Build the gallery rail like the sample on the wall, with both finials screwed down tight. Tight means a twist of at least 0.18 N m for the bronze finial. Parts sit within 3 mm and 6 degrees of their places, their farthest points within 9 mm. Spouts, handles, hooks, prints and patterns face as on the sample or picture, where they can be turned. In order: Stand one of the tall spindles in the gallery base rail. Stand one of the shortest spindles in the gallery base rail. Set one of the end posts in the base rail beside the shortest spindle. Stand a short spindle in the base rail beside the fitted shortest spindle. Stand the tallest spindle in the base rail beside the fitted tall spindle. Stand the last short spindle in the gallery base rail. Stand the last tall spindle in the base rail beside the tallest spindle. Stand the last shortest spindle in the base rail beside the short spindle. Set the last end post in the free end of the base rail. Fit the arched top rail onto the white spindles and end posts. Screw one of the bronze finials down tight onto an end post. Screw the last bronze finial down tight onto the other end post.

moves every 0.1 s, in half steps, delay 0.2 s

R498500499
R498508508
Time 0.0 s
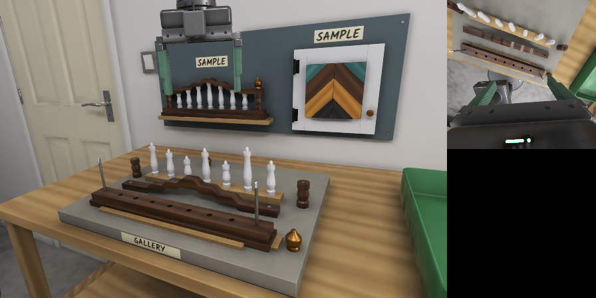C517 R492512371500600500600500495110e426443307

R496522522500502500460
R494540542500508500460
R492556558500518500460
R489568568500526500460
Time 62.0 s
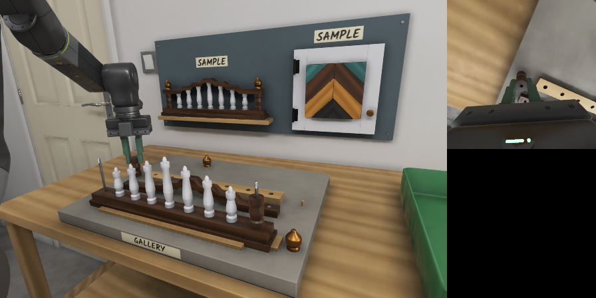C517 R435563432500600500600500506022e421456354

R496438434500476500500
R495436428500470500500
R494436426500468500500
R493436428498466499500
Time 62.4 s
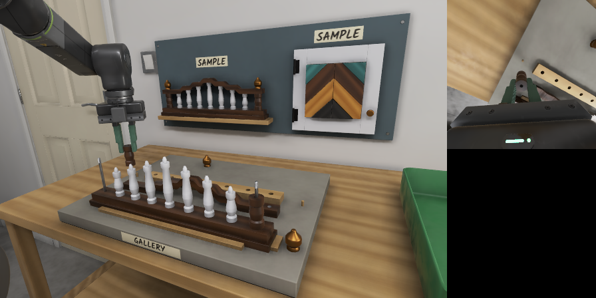C517 R434551423500600500599500517022e421450341

R493436428498466499500
R490448424500468500500
R482468422500470500500
R481490434498478499500
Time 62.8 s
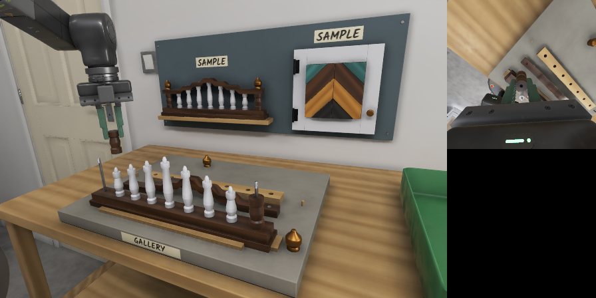C517 R433537407500600500591500541022e421445322

R484508460
R492514483
R497510495
hold
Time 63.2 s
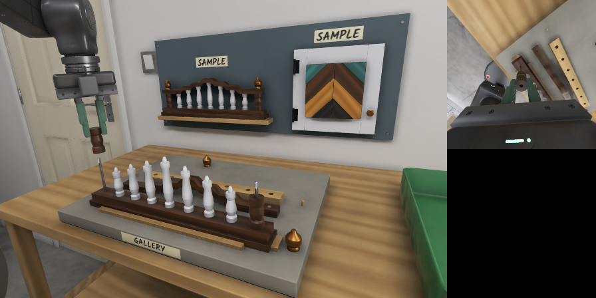C517 R429534394500600500584500555022e421443308

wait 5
R500500500
hold
hold
R500502500
R500506500
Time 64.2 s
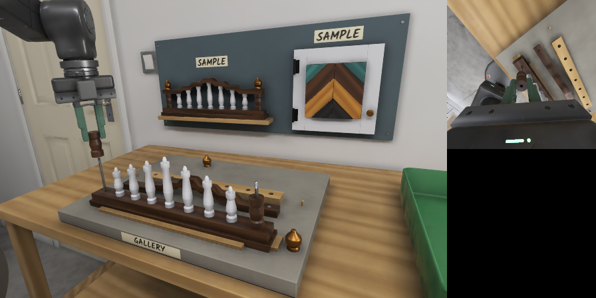C517 R429536393500600499584500555022e421443308

R500510500
R500510500
R500506500
hold
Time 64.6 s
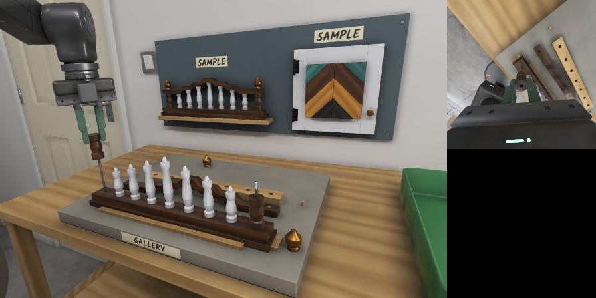C517 R429537393500600500584500555022e421443308

hold
R501518498
R501538498
R500556500
R500564500502500501500
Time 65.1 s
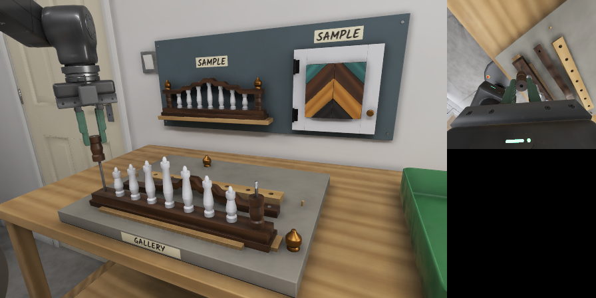C517 R429539393500600499584500555022e421443310

R500562500
R500552500
R500538500
R501520498
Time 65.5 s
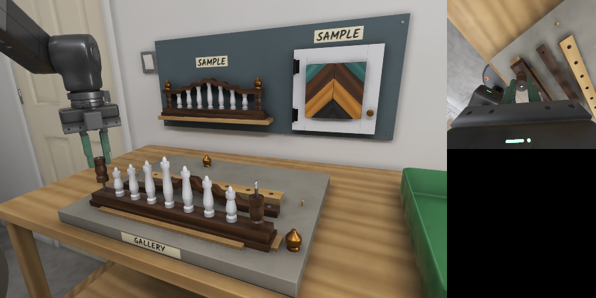C517 R429552393500600500584500555022e421444316

R499508498
hold
hold
R500500500
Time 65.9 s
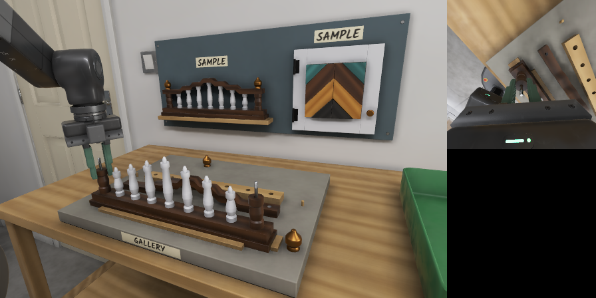C517 R429558394500600500584500555022e420444319

hold
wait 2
R500500500500500500514
hold
hold
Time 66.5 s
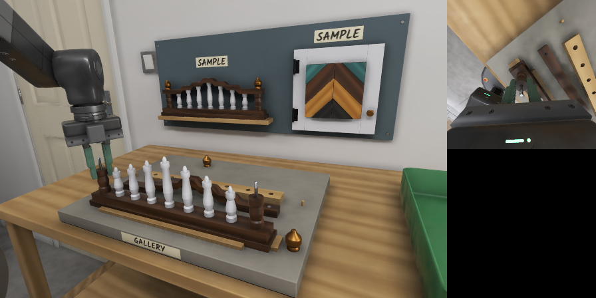C517 R429558394500600500584500555022e420444319

hold
R501492498
R499476498
R501456498500496500500
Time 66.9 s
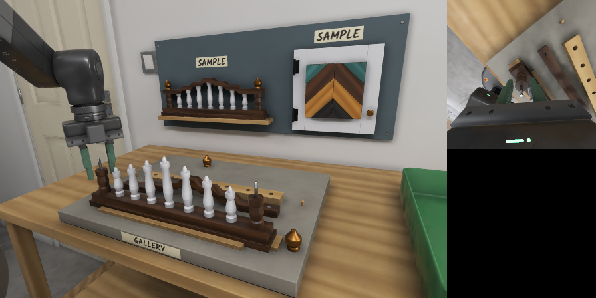C517 R429558394500600500584500555036e420444320

R503436497500488500500
R519432499500482500510
R550452500500478500500
R579480499500476500500
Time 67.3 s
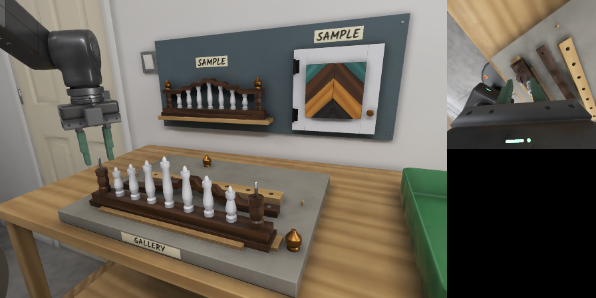C517 R430547393500600500580500560036e421444314

R596502500500474500500
R600512499500472500500
R600516499501472498500
R600518499501474498500
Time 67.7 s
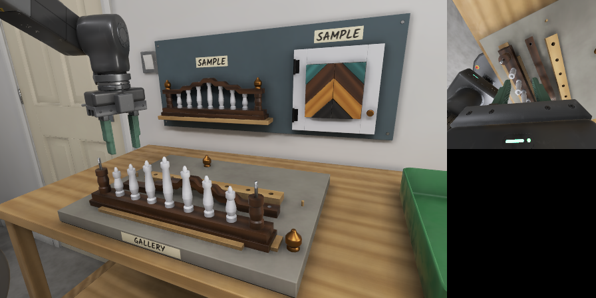C517 R447543393499600500568500574046e423444313

R602518500499474498500
R596524500499474498500
R579538499501478498500
R557548497501482498500
